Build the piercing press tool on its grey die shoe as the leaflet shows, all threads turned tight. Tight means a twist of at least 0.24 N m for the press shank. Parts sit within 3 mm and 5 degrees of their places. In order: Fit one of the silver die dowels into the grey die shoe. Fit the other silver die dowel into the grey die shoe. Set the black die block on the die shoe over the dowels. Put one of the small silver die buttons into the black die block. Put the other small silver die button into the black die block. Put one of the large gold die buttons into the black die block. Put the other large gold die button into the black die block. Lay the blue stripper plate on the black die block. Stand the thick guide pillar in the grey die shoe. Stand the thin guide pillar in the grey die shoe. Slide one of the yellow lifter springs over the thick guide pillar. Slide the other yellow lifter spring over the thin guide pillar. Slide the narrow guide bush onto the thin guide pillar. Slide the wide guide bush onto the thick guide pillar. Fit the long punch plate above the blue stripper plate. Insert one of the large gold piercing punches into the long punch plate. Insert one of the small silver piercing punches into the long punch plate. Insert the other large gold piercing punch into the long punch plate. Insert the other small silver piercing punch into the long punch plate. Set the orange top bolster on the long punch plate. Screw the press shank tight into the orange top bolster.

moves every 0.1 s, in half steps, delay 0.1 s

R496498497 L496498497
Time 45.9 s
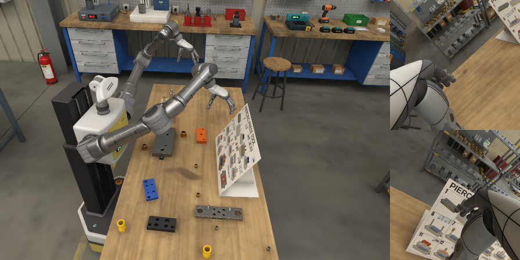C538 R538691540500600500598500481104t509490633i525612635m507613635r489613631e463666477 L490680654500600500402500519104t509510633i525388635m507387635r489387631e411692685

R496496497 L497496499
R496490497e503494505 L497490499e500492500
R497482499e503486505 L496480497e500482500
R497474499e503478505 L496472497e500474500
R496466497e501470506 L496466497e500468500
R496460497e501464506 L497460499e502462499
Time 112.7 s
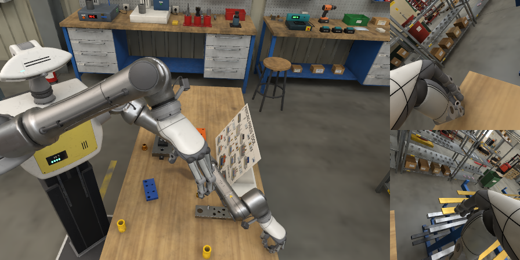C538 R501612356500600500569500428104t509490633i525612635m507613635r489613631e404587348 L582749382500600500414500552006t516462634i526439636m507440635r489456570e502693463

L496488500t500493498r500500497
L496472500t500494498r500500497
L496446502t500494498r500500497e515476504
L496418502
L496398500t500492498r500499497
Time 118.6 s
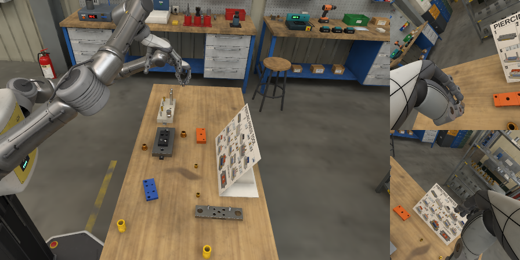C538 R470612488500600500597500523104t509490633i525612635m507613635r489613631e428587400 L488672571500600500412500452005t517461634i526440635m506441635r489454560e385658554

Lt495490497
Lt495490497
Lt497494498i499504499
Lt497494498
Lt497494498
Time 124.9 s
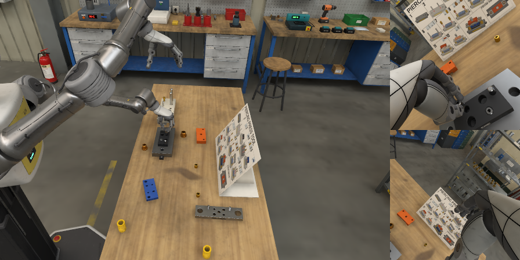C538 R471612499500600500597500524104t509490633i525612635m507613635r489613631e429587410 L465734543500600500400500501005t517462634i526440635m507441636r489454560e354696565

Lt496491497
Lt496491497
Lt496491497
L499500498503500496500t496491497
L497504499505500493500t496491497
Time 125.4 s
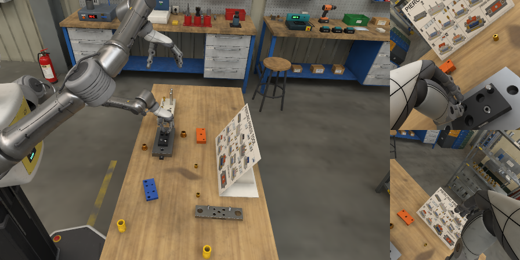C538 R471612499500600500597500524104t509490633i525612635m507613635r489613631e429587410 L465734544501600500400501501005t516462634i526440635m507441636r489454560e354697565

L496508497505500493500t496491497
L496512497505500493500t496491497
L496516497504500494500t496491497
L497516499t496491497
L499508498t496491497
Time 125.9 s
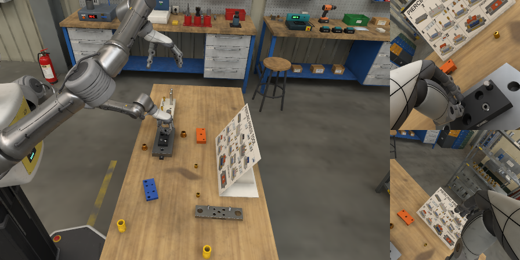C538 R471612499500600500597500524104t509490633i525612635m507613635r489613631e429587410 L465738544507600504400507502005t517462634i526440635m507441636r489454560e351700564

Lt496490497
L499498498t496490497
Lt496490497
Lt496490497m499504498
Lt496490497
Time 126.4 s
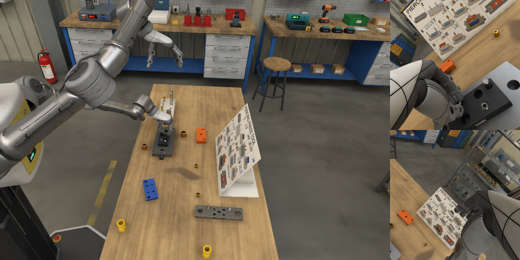C538 R471612499500600500597500524104t509490633i525612635m507613635r489613631e429587410 L465739544506600504400506501005t517462634i526440635m507441636r489454560e351700563

Lt496490497
Lt497492498i499504499m500503499
Lt497493498
Lt497493498i499504499
Lt497493498
Lt497493498
Lt498497499i499502499m500501499
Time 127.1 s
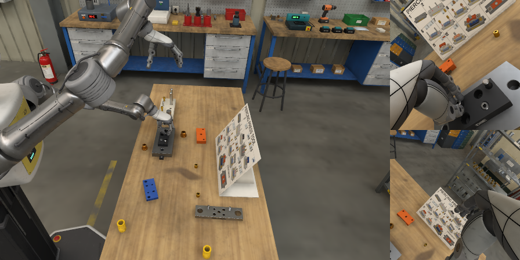C538 R471612499500600500597500524104t509490633i525612635m507613635r489613631e429587410 L465739544506600504400506501005t517462634i526440636m507441636r489454560e351700563

Lt500500499i500499500m500499500
Lt500501500
Li500499500m500499500
Lt500501500i500499500m500499500
L497498499t500501500i500498500m500498500
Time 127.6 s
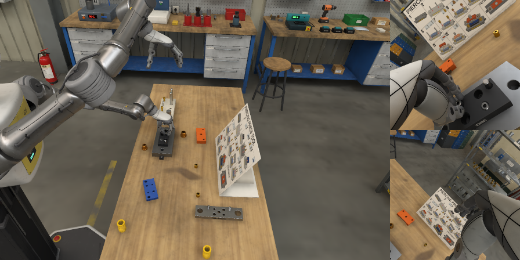C538 R471612499500600500597500524104t509490633i525612635m507613635r489613631e429587410 L465739544506600504400506501009t516464634i526438636m507439636r489454560e351700563

Lt499505500i500495500m500494500r500500501
Lt499508500i500491500m500490500r500502505
Lt499506500i500493500r500501506
Lt500502500r500501506
L498492496r500501506
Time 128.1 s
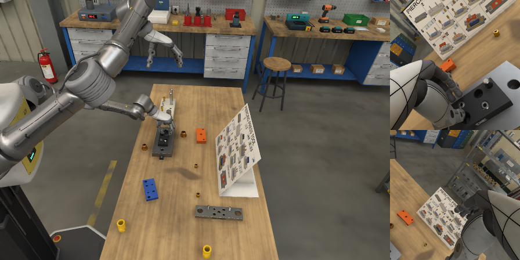C538 R471612499500600500597500524104t509490633i525612635m507613635r489613631e429587410 L465739544506600504400506501025t515471634i526429636m507429636r489455566e351700563

L498484496m500500499
L499470498e510482511
L499458498r500500501
L498458496
L498466496
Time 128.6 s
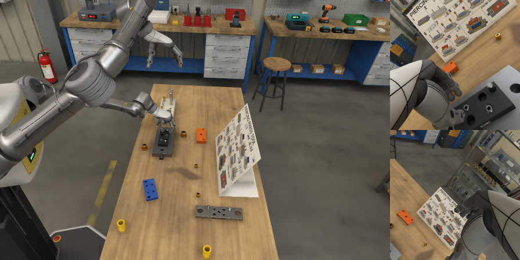C538 R471612499500600500597500524104t509490633i525612635m507613635r489613631e429587410 L465733544507600504400507501025t515470634i526429636m507429635r489456571e352696566

L499478498
hold
hold
hold
hold
B500501499
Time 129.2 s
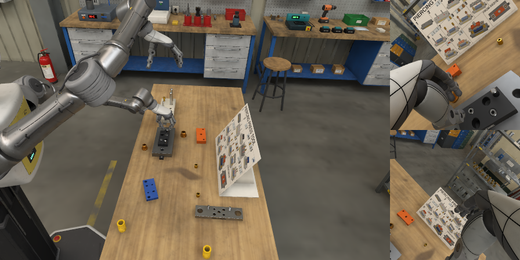C538 R471612499500600500597500524104t509490633i525612635m507613635r489613631e429587410 L465729544506600504400506501025t515470634i526429636m507429635r489456571e353695567

B500503492
B500507478
B500512463
B501517451
B501520441
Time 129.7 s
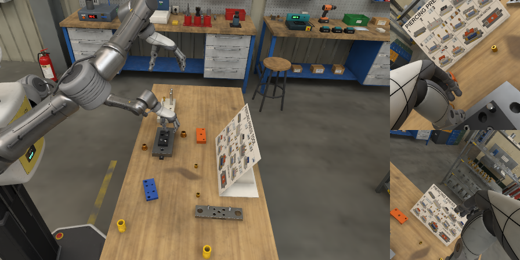C538 R476612488500600500599500514104t509490633i525612635m507613635r489613631e426587404 L475729533507600503401506511025t515470634i526429636m507429635r489456571e365695567

B502523432
B502524427
B502525426
B501524428
B501522432
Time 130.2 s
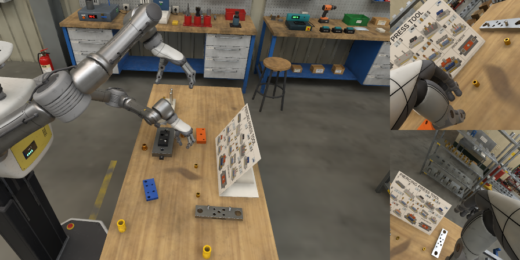C538 R485612458500600500599500488104t509490633i525612635m507613635r489613631e415587390 L496729502507600501407506537025t515470634i526429636m507429635r489456571e399695563

B501519440
B501516452
B500512464
B500507478
hold
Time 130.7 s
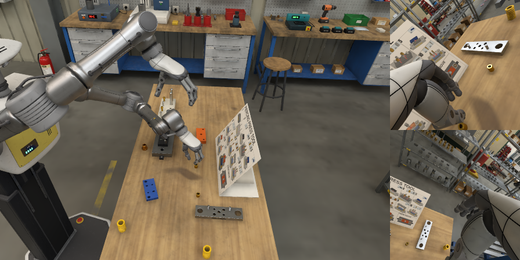C538 R486612438500600500596500472104t509490633i525612635m507613635r489613631e406587382 L504729480507600500414506551025t515470634i526429636m507429635r489456571e418695556

hold
hold
hold
L497498499
hold
hold
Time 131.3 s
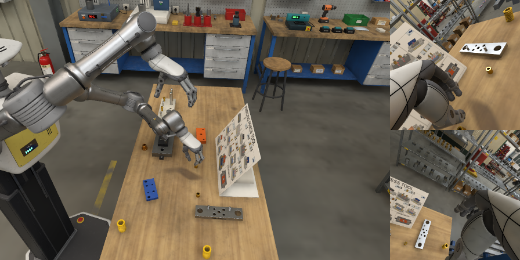C538 R486612438500600500596500472104t509490633i525612635m507613635r489613631e406587382 L504729479508600500415506551025t515470634i526429636m507429635r489456571e418695556

hold
L500500487500502500500t500502500i499498500m500498500
L503506470501506502500
L510514446502512504500i500498500
L515520426502516504500
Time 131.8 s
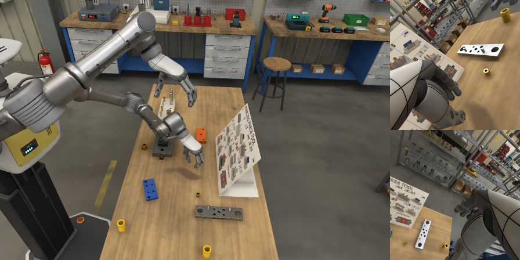C538 R486612438500600500596500472104t509490633i525612635m507613635r489613631e406587382 L505731474506600500417505555029t515472634i525427636m507427635r489456571e421696551

L515524413500520504500
L516526408500520504500
L515524411500520504500
L514520418500518504500
L511514439499514503500
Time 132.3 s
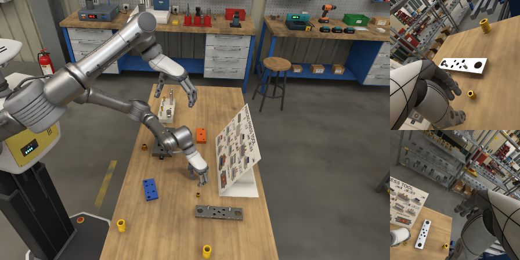C538 R486612438500600500596500472104t509490633i525612635m507613635r489613631e406587382 L510739451501600500428500569029t515472634i526427636m507427635r489456571e431696532

L505508460498508501500
L500504482
hold
hold
L497496499
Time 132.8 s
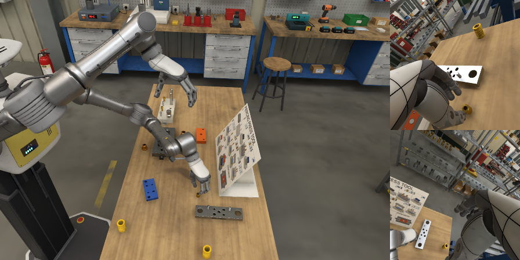C538 R486612438500600500596500472104t509490633i525612635m507613635r489613631e406587382 L511740446500600500430500572029t515472634i526427636m507427635r489456571e433696528

hold
hold
L498498496
hold
L496498497
hold
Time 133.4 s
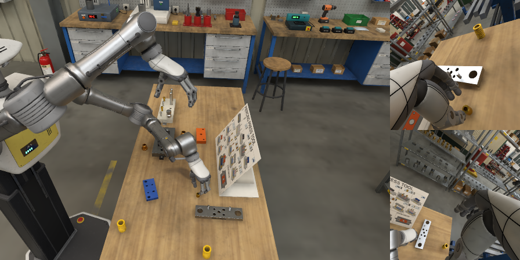C538 R486612438500600500596500472104t509490633i525612635m507613635r489613631e406587382 L511740445500600500430500572029t515472634i526427636m507427635r489456571e433696528

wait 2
L498506501
L498516501
L496528502
L497534499502502499500
L497532499
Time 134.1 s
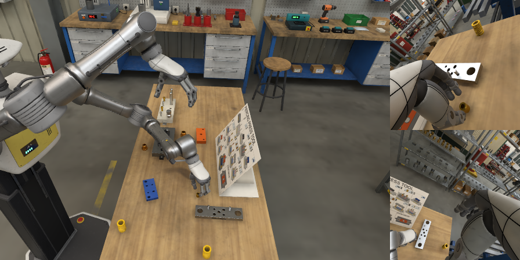C538 R486612438500600500596500472104t509490633i525612635m507613635r489613631e406587382 L511746446500600500431500572029t515472634i526427636m507427635r489456571e432698527

L497522499500500500500
hold
hold
hold
Lt501496500i500504500m500503500
L497498499t501495500i500506500m500504500
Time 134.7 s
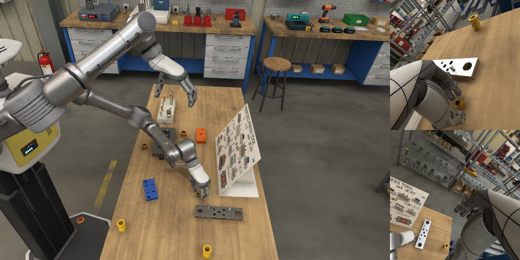C538 R486612438500600500596500472104t509490633i525612635m507613635r489613631e406587382 L511749446500600500431500572029t515472634i526427636m507427635r489456571e431699526

Lt501495500i500506500m500504500
Lt501496500i500506500m500504500
Lt501496500i500506500m500504500
Li500506499m500504500
Lt501496500i500507499m500505500
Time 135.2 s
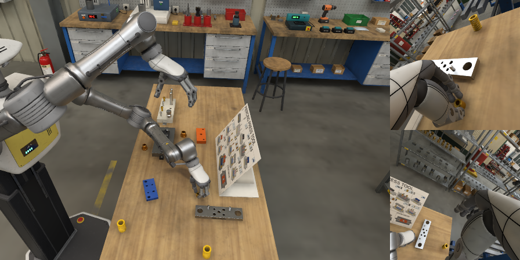C538 R486612438500600500596500472104t509490633i525612635m507613635r489613631e406587382 L511749446500600500431500572014t516465634i526436636m507434635r489456571e431699526

Lt500501500i499501499m500505500
Li499500500m500505500
Lt501495498i499502499m500500499
Lt501488497i499505499m500500499r500500497
Lt501489498
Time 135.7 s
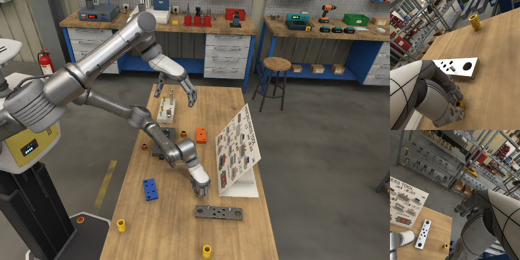C538 R486612438500600500596500472104t509490633i525612635m507613635r489613631e406587382 L511749446500600500431500572012t516466634i526438635m507438635r489456571e431699526

L496490500t501491498m500503498r500500497
L493476503t500493498i499506498r500500497
L484464523t500493498i499507498r500500497
L471458550t500493498m500502499r500500497
L456458575t501492498r500499497
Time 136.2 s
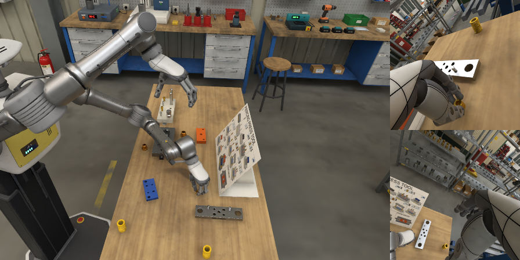C538 R486612438500600500596500472104t509490633i525612635m507613635r489613631e406587382 L509744449500600500431500572010t516464634i526438636m507437634r489456566e430697533

L451466586t501490497m499503499r500499497
L449474591t501489497i498507497r500499497
L447478592t501489497i498508497
L447480592t501489497r500499498
L447482592t501489496
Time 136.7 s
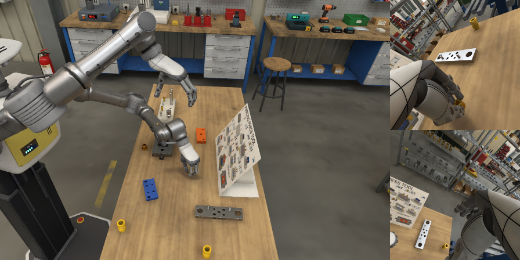C538 R486612438500600500596500472104t509490633i525612635m507613635r489613631e406587382 L498737470501600500430501572009t516463634i526438636m506438634r489455561e421695553

L447482592t501489496r499498499
L448482594t501489497
L448482594t501490497
L447482592t501490497
L447480592t501489497
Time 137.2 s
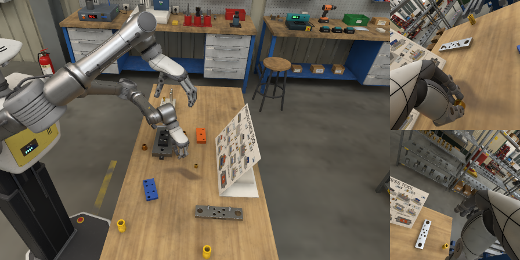C538 R486612438500600500596500472104t509490633i525612635m507613635r489613631e406587382 L483732498501600500431501572009t516463634i526438636m506438634r488453560e401682580

L447482592t500489497e436422566
L445482593t500489497e436414560
L446482595t500489497
L446484595t500489497i498509497
L448488594t500489497
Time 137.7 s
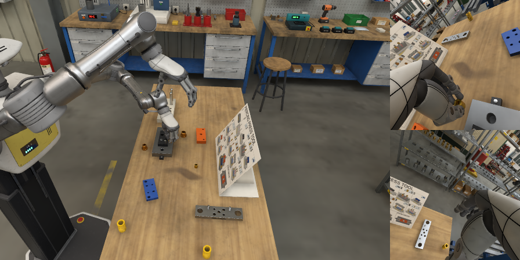C538 R486612438500600500596500472104t509490633i525612635m507613635r489613631e406587382 L470728523501600500431501572009t516463634i526438636m506438634r488453560e382659596

L450500589t500489497m501502500
L453518583t500489497
L463530562t500489497
L479534535t500489497
L492526511t500489497
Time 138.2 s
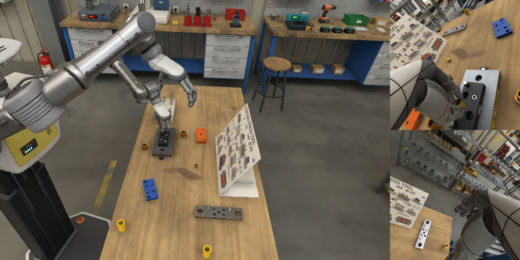C538 R486612438500600500596500472104t509490633i525612635m507613635r489613631e406587382 L459732543500600500431501572009t516463634i526438636m507438635r488453560e372644599

L496512502503500501500t500489497
Lt500489497
Lt500489497
Lt500489497
Lt500489497
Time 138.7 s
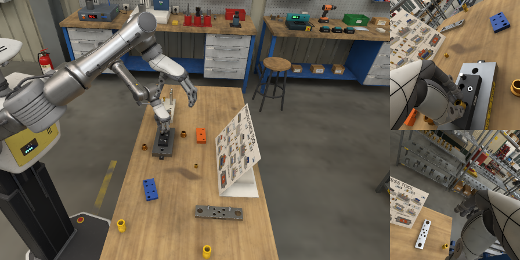C538 R486612438500600500596500472104t509490633i525612635m507613635r489613631e406587382 L459735544500600501431499572009t516463634i526438636m507438635r488453560e372646599

Lt500489497
L497498499497500499500t500489497
L497500499494500496500t500489497
L496506500492500497500t500489497
L495510498492500497500t500489497
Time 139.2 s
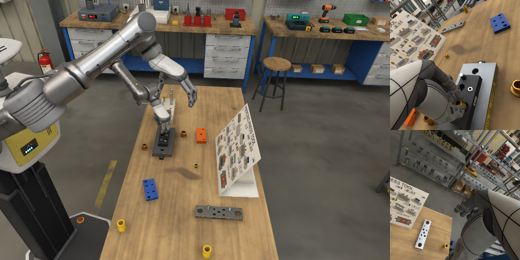C538 R486612438500600500596500472104t509490633i525612635m507613635r489613631e406587382 L459735544501600498431502572009t516463634i526438636m507438635r488453560e371647600

L496514497t500489497
L496514497t500489497
L497508499t500489497
Lt500493498i498507498m500501500
Lt500493498
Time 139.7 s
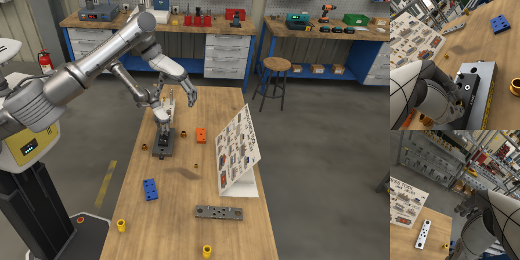C538 R486612438500600500596500472104t509490633i525612635m507613635r489613631e406587382 L459739544502600495431505572010t516463635i526438636m507438635r488453560e370650600

L496496497t500493497
Lt500494498i499506498m500501499
Lt500498500i500502500m500500499
Lt500500501i500499500m500499500
hold
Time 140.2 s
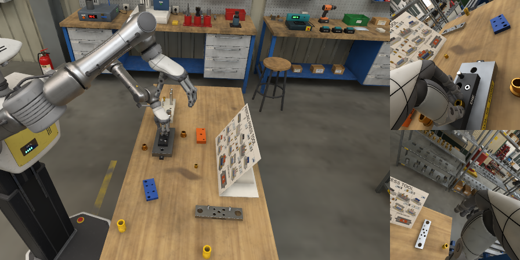C538 R486612438500600500596500472104t509490633i525612635m507613635r489613631e406587382 L459739544502600495431505572011t516465635i526437636m507437635r488453560e370650600

Lt500500499i500499500m500499501
Lt500501499i500499500m500498500
Lt500503500i500497500m500496500
Lt499506500i500492499m500493500r500502503
Lt499507500i500491499m500492500r500501505
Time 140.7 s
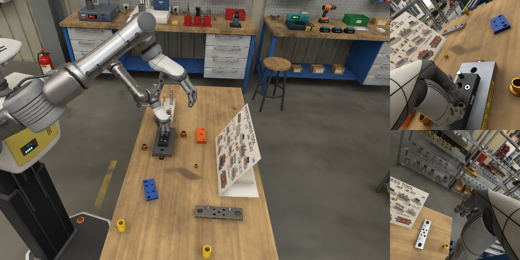C538 R486612438500600500596500472104t509490633i525612635m507613635r489613631e406587382 L459739544502600495431505572017t516467635i526434636m507433635r488453560e370650600

Lt499504500r501501506
L497496499r501501506
L498482496r500501505
L503468492r500502504
L525466470i500501500r500501503
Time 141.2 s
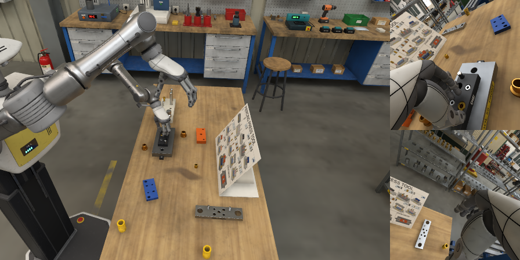C538 R486612438500600500596500472104t509490633i525612635m507613635r489613631e406587382 L459737544502600495431505572030t515472635i526426635m507426635r489455569e371647600

L552472442502500499500
L569486427503500501500
L574500422
L574508420502500499500
L572510419502500499500
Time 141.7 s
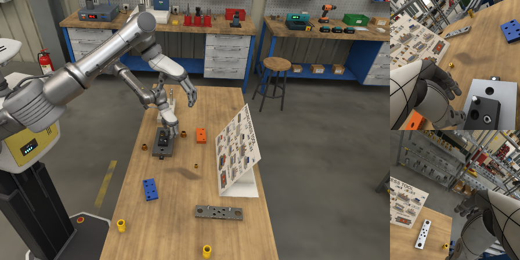C538 R486612438500600500596500472104t509490633i525612635m507613635r489613631e406587382 L475733528500600496431503572029t515472635i526427635m507426635r489456571e387665592

L572510419502500499500
L573512420504500498500
L573512420
L571512421502498499500
L570514424
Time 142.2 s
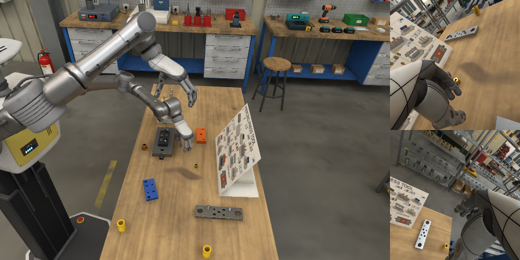C538 R486612438500600500596500472104t509490633i525612635m507613635r489613631e406587382 L495737507500600499431501572029t515472635i526427635m507426635r489456571e408682575

L565512428502500499500
L549508445
L529504464501500497500
L512502483
hold
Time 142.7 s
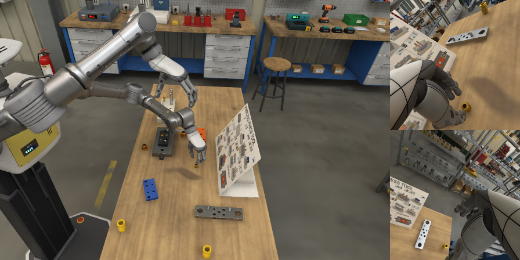C538 R486612438500600500596500472104t509490633i525612635m507613635r489613631e406587382 L509740492499600500431499572029t515472635i526427635m507426635r489456571e420687561

hold
hold
hold
hold
L497508499
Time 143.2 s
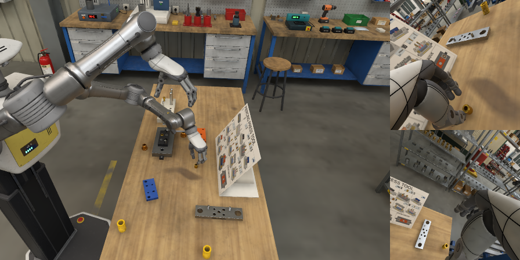C538 R486612438500600500596500472104t509490633i525612635m507613635r489613631e406587382 L509740492500600500431500572029t515472635i526427635m507426635r489456571e420687561

L497518499
L497530499502500499500
L497536499
L497530499
L497520499
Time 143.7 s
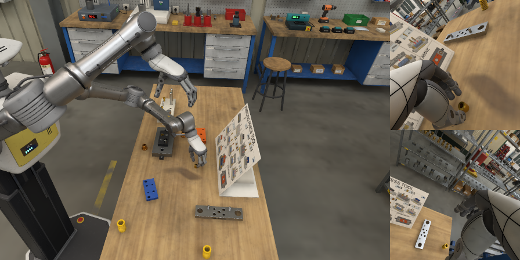C538 R486612438500600500596500472104t509490633i525612635m507613635r489613631e406587382 L509747493500600501431499572029t515472635i526427635m507426635r489456571e419690559

L497508499
L496502500
hold
hold
Lt501497500i500502500m500502500
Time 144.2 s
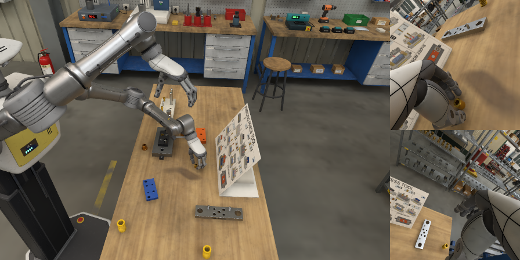C538 R486612438500600500596500472104t509490633i525612635m507613635r489613631e406587382 L509749493500600501431500572029t515472635i526427635m507426635r489456571e418691559

Lt501493500i500505500m500505500
Lm500505500
Lt501494500i500505500m500505500
Lt501494500i500505500m500505500
Lt501495500i500505500m500505500
Lm500506500
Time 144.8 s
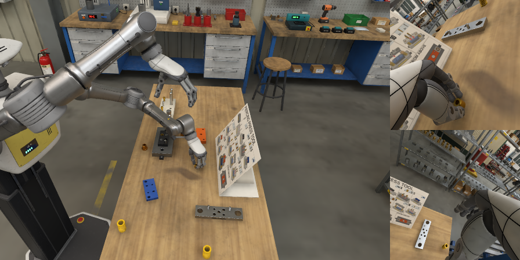C538 R486612438500600500596500472104t509490633i525612635m507613635r489613631e406587382 L509749493500600501431500572013t516463635i526434636m507434636r489456571e418691559

Li499502499m500501499
Lt501493498i499503499m499502499r500500499
Lt501488496i499505498m499503498r500500497
L497494499t502486495i499506498m499505498
L497482499t501487496i499507498r500500497
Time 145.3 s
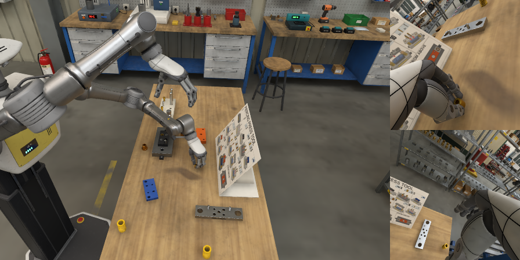C538 R486612438500600500596500472104t509490633i525612635m507613635r489613631e406587382 L509749493500600501431500572010t517461635i526435636m506436635r489456569e418691559

L492466502500498500500t501489497i498508498m500505498r500500497
L477448516500492500500t500490497i498509497r500500497
L460436533500486500500t500490496r500500497
L444438549500482500500t500489496r500499497
L431450560500478500500t500488496m500503498r500499497
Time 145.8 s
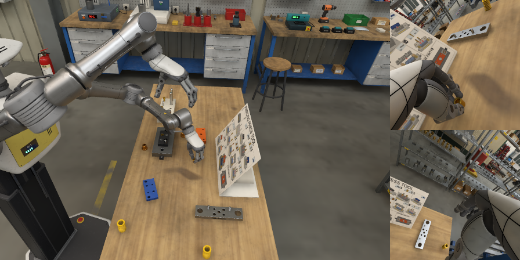C538 R486612438500600500596500472104t509490633i525612635m507613635r489613631e406587382 L503738498500600501426500567009t517461634i526435636m506438635r489456565e412686569

L425464565500476500500t500488497i498507498m500503499r500499497
L422472569499474503500t500488497
L422476569499474503500t500488497r500499498
L422478569501474502500t500489496i498508497
L422484569501474502500t500489496r500499499
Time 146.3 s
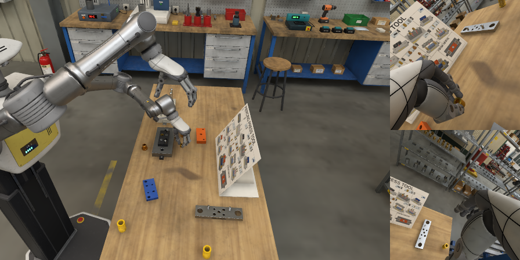C538 R486612438500600500596500472104t509490633i525612635m507613635r489613631e406587382 L486730514500600500414500550009t517461635i526434636m506437635r489455561e396680584

L422490569501474502500t500489496e416476543
L425506565501476502500t500489496
L435524558501478502500t499489496
L457532536501486502500t499489497
L480532514t499489497
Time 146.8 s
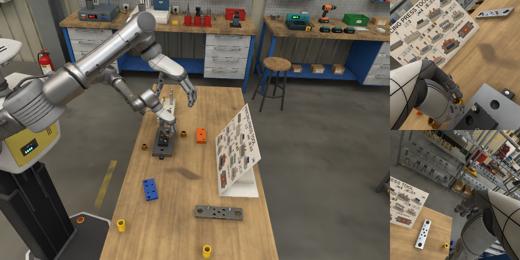C538 R486612438500600500596500472104t509490633i525612635m507613635r489613631e406587382 L466731532500600500404500528009t517461634i526435635m506437635r489454560e371676594

L493520503t499489497
Lt499489496
Lt499489496
Lt499489496
Lt499489497
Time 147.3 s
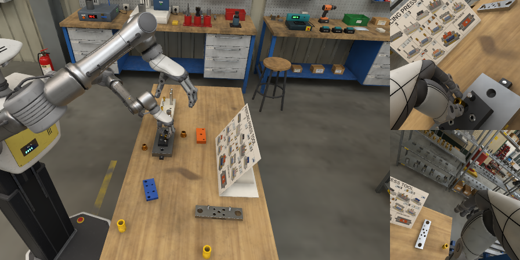C538 R486612438500600500596500472104t509490633i525612635m507613635r489613631e406587382 L465735533499600500404499528009t517461634i526435635m506437635r489454560e370677594

L497498499t498489497
Lt498489497
Lt498489497
L497498499t498489496
L497498499t498489496
